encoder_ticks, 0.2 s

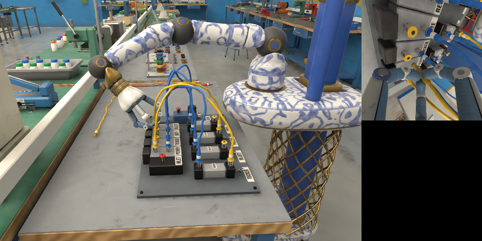R joints 7 79 57 53 -22 98 -125, 496 224 916, -66 26 -70, -66 25 71, 8, tips 0 -11 130, 12 5 132, -11 5 132. Torso joints 569. Base. Camera 457 984 1309, -5 -89 -45, -100 6 -1
2124,2947,2700,2647,1798,3160,626,8,0,-11,130,12,5,132,-11,5,132,569,0,0,2048

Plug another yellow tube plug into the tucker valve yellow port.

2130,2962,2714,2642,1777,3160,627,0,0,-11,131,3,4,126,-1,4,126,568,0,0,2048
